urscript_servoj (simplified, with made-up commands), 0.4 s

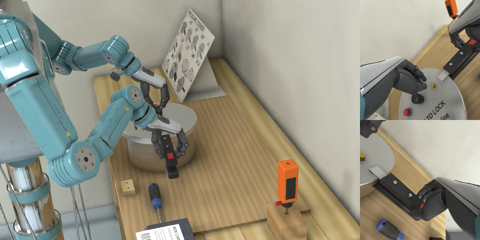R joints 16 28 -45 114 -1 -83 59, 407 -160 157, 0 0 -100, 99 -16 0, 30, tips 15 22 124, 21 67 126, 4 67 125. L joints 33 16 -55 109 11 -84 43, 426 22 220, 0 -1 -100, -96 30 0, 1, tips 15 -40 124, 24 -56 125, 6 -56 125. Torso joints 480. Base. Camera 34 -1503 994, 26 85 -46, 94 -33 -7
right: servoj([0.2742, 0.4943, -0.7875, 1.9948, -0.0219, -1.4469, 1.0293])
right: rq_move(174)
right: set_thumb([0.015, 0.022, 0.124])
right: set_index([0.021, 0.067, 0.126])
right: set_middle([0.004, 0.067, 0.125])
left: servoj([0.5692, 0.2808, -0.9653, 1.9057, 0.1851, -1.4698, 0.7534])
left: rq_move(252)
left: set_thumb([0.015, -0.040, 0.124])
left: set_index([0.024, -0.056, 0.125])
left: set_middle([0.006, -0.056, 0.125])
set_torso([0.480])
set_base([0.000, 0.000, 0.0000])

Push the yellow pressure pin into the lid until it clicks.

right: servoj([0.2875, 0.4962, -0.7759, 2.0317, -0.0041, -1.4914, 1.0165])
right: rq_move(126)
right: set_thumb([0.015, 0.015, 0.124])
right: set_index([0.021, 0.079, 0.126])
right: set_middle([0.004, 0.078, 0.125])
left: servoj([0.5522, 0.4213, -0.8624, 2.2060, 0.2965, -1.6590, 0.7452])
left: rq_move(176)
left: set_thumb([0.015, -0.024, 0.125])
left: set_index([0.024, -0.069, 0.126])
left: set_middle([0.006, -0.070, 0.125])
set_base([0.000, 0.000, -0.0001])
